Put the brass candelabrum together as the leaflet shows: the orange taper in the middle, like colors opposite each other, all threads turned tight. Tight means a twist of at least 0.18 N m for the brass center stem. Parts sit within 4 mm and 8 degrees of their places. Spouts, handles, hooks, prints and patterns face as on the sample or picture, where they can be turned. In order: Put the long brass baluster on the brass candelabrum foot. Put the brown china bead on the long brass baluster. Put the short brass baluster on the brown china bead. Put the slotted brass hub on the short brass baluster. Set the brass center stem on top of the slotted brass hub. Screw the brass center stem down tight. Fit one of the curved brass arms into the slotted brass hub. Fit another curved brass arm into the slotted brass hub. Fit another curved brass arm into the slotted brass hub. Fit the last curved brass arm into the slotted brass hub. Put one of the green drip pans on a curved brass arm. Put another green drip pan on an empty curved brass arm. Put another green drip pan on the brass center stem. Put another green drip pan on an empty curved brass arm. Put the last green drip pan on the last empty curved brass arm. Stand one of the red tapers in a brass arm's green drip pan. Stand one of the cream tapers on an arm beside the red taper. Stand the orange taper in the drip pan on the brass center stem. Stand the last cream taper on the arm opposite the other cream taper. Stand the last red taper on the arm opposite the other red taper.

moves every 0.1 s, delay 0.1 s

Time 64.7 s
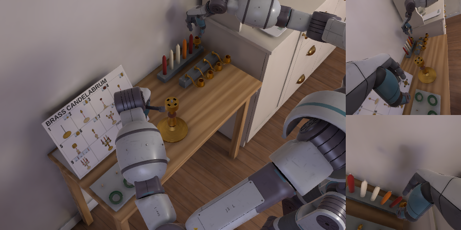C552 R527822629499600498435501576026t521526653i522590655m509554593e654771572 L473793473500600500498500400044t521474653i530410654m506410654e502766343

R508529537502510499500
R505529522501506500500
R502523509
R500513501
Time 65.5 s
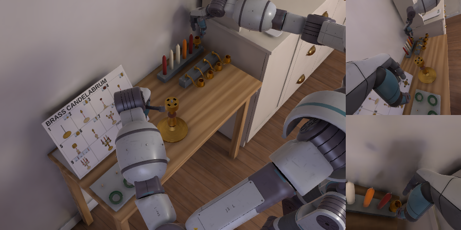C552 R530836643499600500445500584026t521526653i522590655m509554593e648773570 L473792473500600500498500400044t521474653i530410654m506410654e502766343

hold
R500506502
R501512503
R500519502501499500500
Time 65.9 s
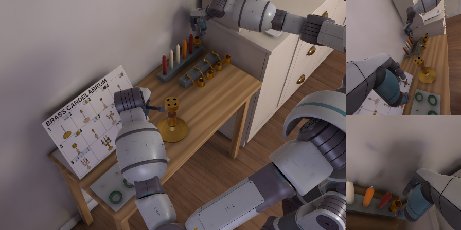C552 R530838643500600500445500584026t521526653i522590655m509554593e648773570 L473792473500600500498500400044t521474653i530410654m506410654e502766343

R499522500
R500520499500500500500
R500514500
hold
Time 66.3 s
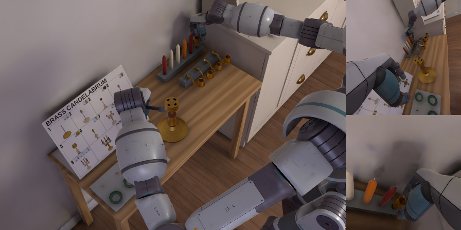C552 R530846643500600500445500583026t521526653i522590655m509554593e646776567 L473793473500600500498500400044t521474653i530410654m506410654e502766343

R500502500
R501501500
hold
hold
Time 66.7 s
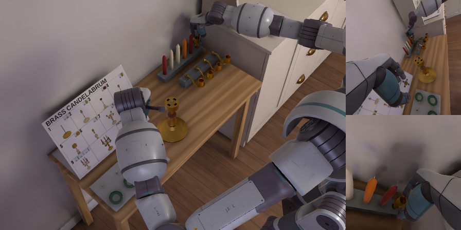C552 R530847643500600500445500583026t521526653i522590655m509554593e646777567 L473792473500600500498500400044t521474653i530410654m506410654e502766343

hold
Rt500503500i501496500
Rt500505500i501495500
Ri501495500
Rt500504500i500495500
Rt500503500i500495500
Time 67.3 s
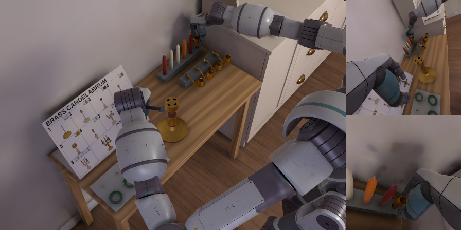C552 R530847643500600500445500583020t522530653i523586655m509554593e646777567 L473793473500600500498500400044t521474653i530410654m506410654e502766343

Rt500503500i500495500
Rt500504500i501495500
Rt500504500i501495500
Rt500499500i501495500
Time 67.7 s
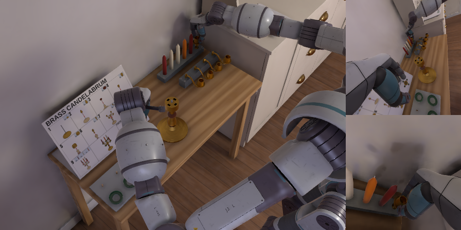C552 R530847643500600500445500583015t522532653i523580655m509554593e646777567 L473793473500600500498500400044t521474653i530410654m506410654e502766343

Rt500502499i500497499
Rt501507498i501493497m500500497
Rt501513497i501490496m500499496
Ri502489497
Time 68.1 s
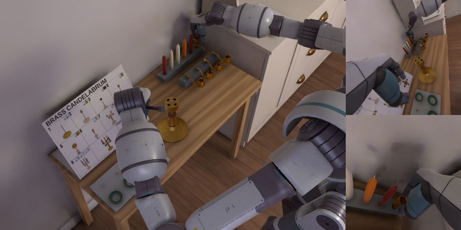C552 R530847643500600500445500583012t522534653i524578654m509554591e646777567 L473793473500600500498500400044t521474653i530410654m506410654e502766343

Rm500500496
Rm500500496
Rm500500496
Ri501490497m500500496
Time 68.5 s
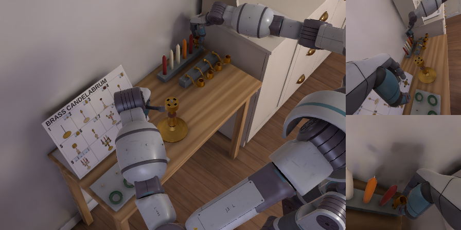C552 R530847643500600500445500583011t521534653i524578655m509554587e646777567 L473793473500600500498500400044t521474653i530410654m506410654e502766343

R500496500
R500489500m500500496
R500483500e504492506
R500480500m500501497
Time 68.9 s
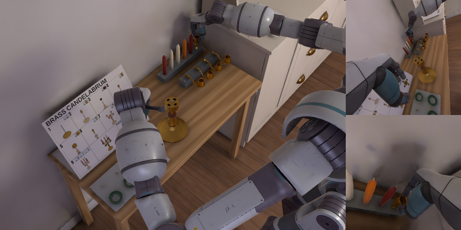C552 R530845643500600500445500583011t521534653i524578655m509554582e646776567 L473793473500600500498500400044t521474653i530410654m506410654e502766343

R500476499
R500474496
R500470490500498500500m500501498
R501464481500494499500
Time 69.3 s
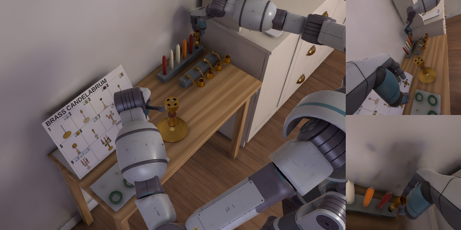C552 R530834642499600501444499583012t521534653i524578654m509555580e649773570 L473793473500600500498500400044t521474653i530410654m506410654e502766343

R501461471499492499500
R501462463499491500500e520491508
R500467457499490500500e519492507
R498471455499490500500e515494505
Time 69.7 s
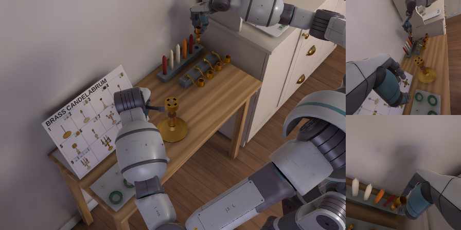C552 R531818629500600501435499576012t521534653i524578654m509556578e657770573 L473793473500600500498500400044t521474653i530410654m506410654e502766343

R496476452499489499500
R495479451499488499500
R494481450499488500500
R493483449499489500500
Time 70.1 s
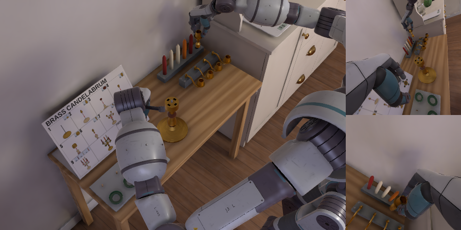C552 R529808608500600501423499564012t521534653i524578654m509556578e662768574 L473793473500600500498500400044t521474653i530410654m506410654e502766343

R491485448499489499500
R489487448499488499500e493499500
R488488449499488500500
R487489449499488500500
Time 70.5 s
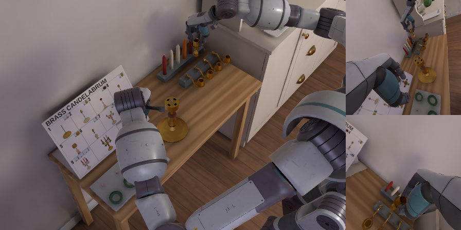C552 R525801586500600501413499550012t521534653i524578654m509556578e661768574 L473793473500600500498500400044t521474653i530410654m506410654e502766343

R486491448499488500500t502511498
R484491449499488500500
R483491449499488499500
R482492449499489499500e475501495
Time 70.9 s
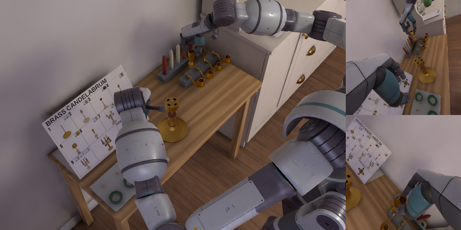C552 R518797563500600501406499534012t522534653i524578654m509556578e655770573 L473793473500600500498500400044t521474653i530410654m506410654e502766343

R481493450499489500500e473501494
R480492452499490500500e471502492
R479493452499490500500e468503490
R476492452500490500500e466501489
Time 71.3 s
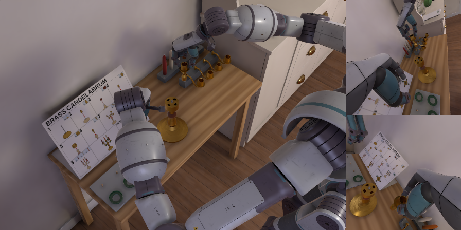C552 R511795544500600500402500520012t522534653i524578655m509556578e642771570 L473793473500600500498500400044t521474653i530410654m506410654e502766343

R477493455500492500500e466501488
R478494461499495500500e469501487
R484498472499497500500
R491502486
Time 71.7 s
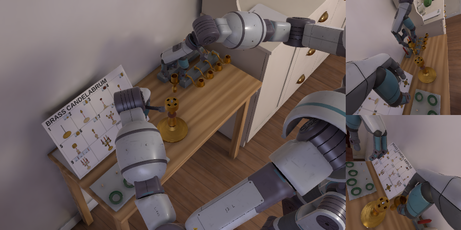C552 R499792523501600500400501508012t522534653i524578655m509556578e628772564 L473793473500600500498500400044t521474653i530410654m506410654e502766343

R497505495
hold
hold
hold
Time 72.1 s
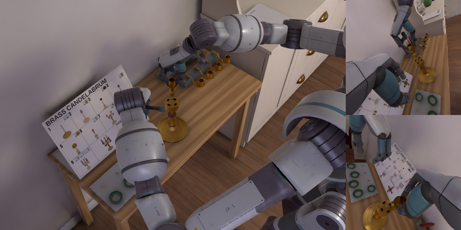C552 R498793521500600500400500507012t522534653i524578655m509556578e624772562 L473793473500600500498500400044t521474653i530410654m506410654e502766343

hold
R500501493
R500503486500499501500
R500505486
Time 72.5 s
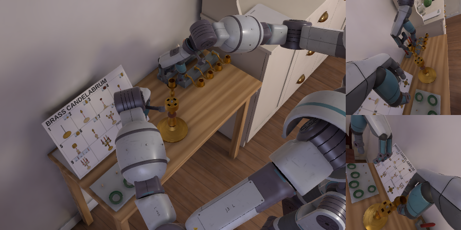C552 R498793520500600500400500507012t522534653i524578655m509556578e624773562 L473793473500600500498500400044t521474653i530410654m506410654e502766343

R499505491
R499502495
hold
hold
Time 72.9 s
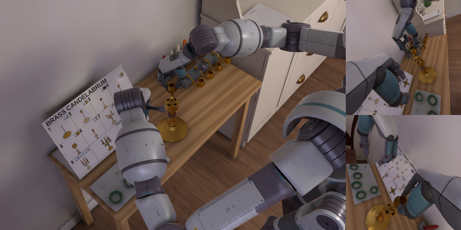C552 R497795515500600500400500506012t522534653i524578655m509556578e623775560 L473793473500600500498500400044t521474653i530410654m506410654e502766343

R501500501
hold
R500500500
R500501499
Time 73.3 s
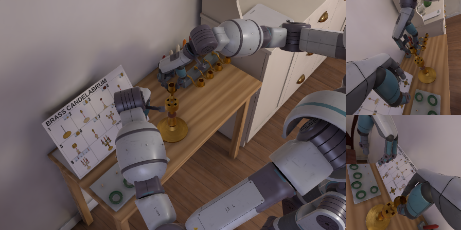C552 R498795515500600500400500506012t522534653i524578655m509556578e624775561 L473793473500600500498500400044t521474653i530410654m506410654e502766343

R500503500
R500504500
R500504501500501499500
R500504501
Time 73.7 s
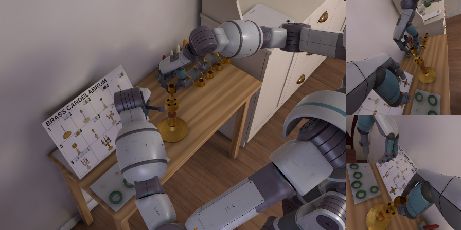C552 R498797515500600500400500507012t522534653i524578655m509556578e624775560 L473793473500600500498500400044t521474653i530410654m506410654e502766343

R499503502
R499504502
R500504501
R500503500
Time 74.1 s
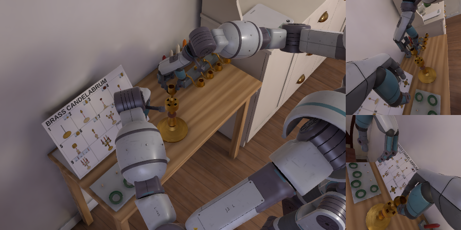C552 R497798516501600500400501507012t522534653i524577654m509556578e624776560 L473793473500600500498500400044t521474653i530410654m506410654e502766343

R500499501
hold
hold
hold
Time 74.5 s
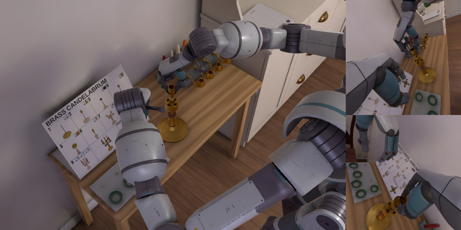C552 R497798516501600500400501507012t522534653i524578654m509556578e624776560 L473793473500600500498500400044t521474653i530410654m506410654e502766343

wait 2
Rt500503499i500497499m500500501
Rt500496500i500504500m500500503
Rt498496500i502504500m500500504
Rt492498500i508502500
Rt485503500i514497500m500500503
